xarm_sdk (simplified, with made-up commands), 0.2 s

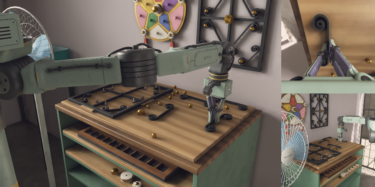R 763 -365 35, 0 0 -100, 3 100 0, 4. Base. Camera -83 -759 477, 70 62 -36, 66 -75 -2
arm.set_servo_cartesian([763.3, -364.6, 34.6, -179.9, -0.1, 178.0])
arm.set_gripper_position(26)
base.move(0.0, 0.0, 0.0)

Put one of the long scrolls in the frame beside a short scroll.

arm.set_servo_cartesian([763.3, -364.6, 41.6, -180.0, -0.1, 178.0])
arm.set_gripper_position(0)
